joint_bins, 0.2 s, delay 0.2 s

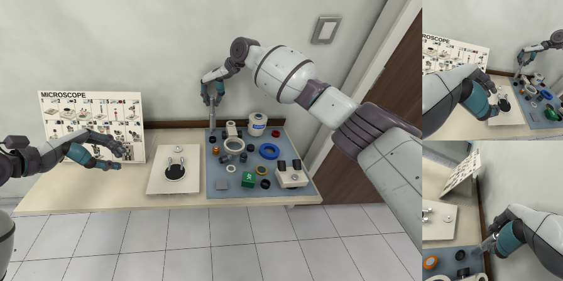R joints 104 24 -64 64 84 -67 -26, 938 -47 933, 0 0 -100, 52 86 0, 13, tips 21 40 153, 35 74 155, 9 73 154. L joints 33 33 15 133 61 -81 48, 595 253 960, 11 -70 -70, -99 -15 0, 32, tips 21 -32 153, 33 -84 155, 9 -84 154. Torso joints 396. Base. Head -3 43. Camera 232 -4 1352, 73 -4 -68, -5 -100 0

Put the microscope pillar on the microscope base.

128 128 128 129 128 128 128 1 128 128 128 128 128 128 128 128 128 128 128 128 128 128 128 128 69 128 128 128 128 128 128 128 128 128 128 128 128 128 128 128
